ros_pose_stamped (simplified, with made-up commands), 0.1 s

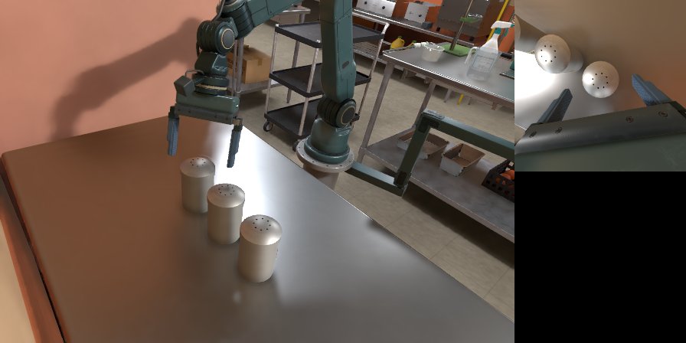R 467 -81 115, 30 13 -95, 40 -91 0, 110. Camera 892 314 496, -69 -43 -58, -58 81 10
pose: {position: {x: 0.4668, y: -0.0811, z: 0.1145}, orientation: {x: -0.965, y: -0.204, z: -0.162, w: 0.032}}
gripper: {position: 0.1098}

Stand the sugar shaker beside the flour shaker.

pose: {position: {x: 0.4471, y: -0.0857, z: 0.1555}, orientation: {x: -0.965, y: -0.204, z: -0.160, w: 0.033}}
gripper: {position: 0.1100}
